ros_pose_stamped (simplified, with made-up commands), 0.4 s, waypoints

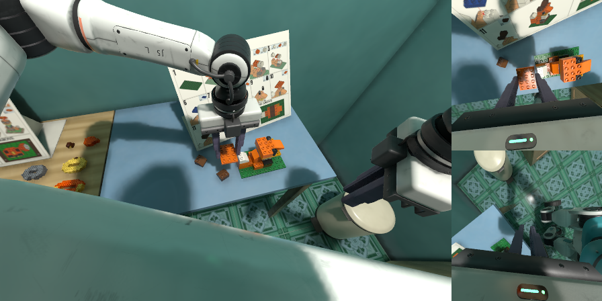R 300 -220 168, 0 0 -100, -95 31 0, 17. L 391 62 107, -1 1 -100, 40 -92 -1, 47. Head 12 57. Camera 138 14 509, 53 11 -84, 21 -98 0
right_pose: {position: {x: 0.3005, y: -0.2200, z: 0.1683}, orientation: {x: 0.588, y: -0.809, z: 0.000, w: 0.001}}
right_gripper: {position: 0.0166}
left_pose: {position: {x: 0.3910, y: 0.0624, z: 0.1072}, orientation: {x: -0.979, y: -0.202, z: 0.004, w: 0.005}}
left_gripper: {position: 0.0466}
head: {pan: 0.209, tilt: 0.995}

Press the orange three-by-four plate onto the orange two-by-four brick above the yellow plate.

right_pose: {position: {x: 0.3005, y: -0.2199, z: 0.1682}, orientation: {x: 0.588, y: -0.809, z: 0.001, w: -0.001}}
left_pose: {position: {x: 0.4345, y: -0.0241, z: 0.1267}, orientation: {x: -0.973, y: -0.229, z: -0.001, w: 0.000}}
left_gripper: {position: 0.0366}
